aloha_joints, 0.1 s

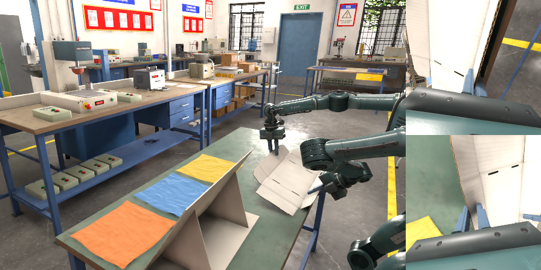R joints 87 2 -105 33 -73 88 -60, 584 -84 96, -19 1 -98, -98 1 19, 17. L joints 75 18 -127 125 12 -94 37, 367 64 20, 74 -1 -68, -68 1 -74, 2. Torso joints 402. Base. Camera 214 1141 621, 50 -80 -33, -84 -54 1
[1.315, 0.307, -2.221, 2.183, 0.210, -1.643, 0.639, 0.02, 1.510, 0.032, -1.829, 0.576, -1.279, 1.542, -1.039, 0.15, 0.402, 0.000, 0.000, 0.000]

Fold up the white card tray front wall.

[1.353, 0.351, -2.151, 2.186, 0.359, -1.548, 0.571, 0.00, 1.533, 0.105, -1.839, 0.748, -1.302, 1.478, -0.946, 0.08, 0.402, 0.000, 0.000, 0.000]
